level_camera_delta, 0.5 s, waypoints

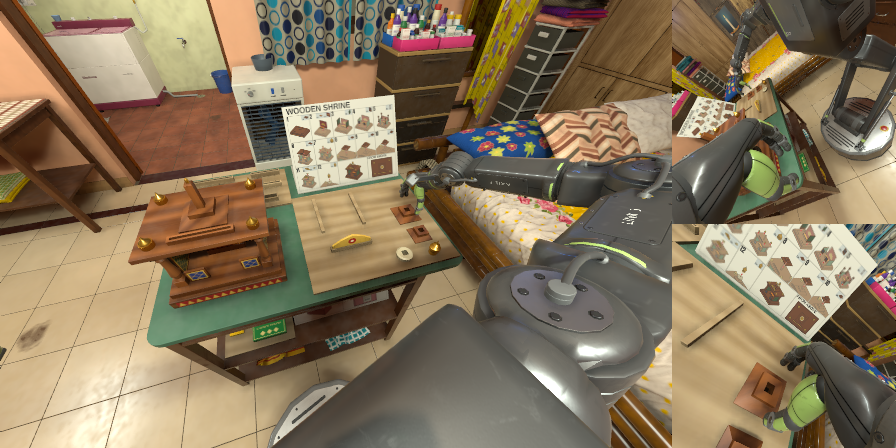R 246 523 568, 0 100 0, -27 0 96, 73, tips 15 2 124, 24 91 126, 6 91 126, -10 40 66, -21 39 59. L -435 311 46, 0 100 -2, -94 0 -35, 33, tips 15 -23 124, 24 -71 125, 6 -71 126, -10 -40 66, -21 -39 60. Base. Head -34 48. Camera 1351, 0 74 67, 100 0 0

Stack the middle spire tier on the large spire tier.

R498499499t500500500i500501500m500500500r500500500l500500500 L500500500500500500499t501499500i500501500m500500500r500500500l500500499 B500500500 E501500
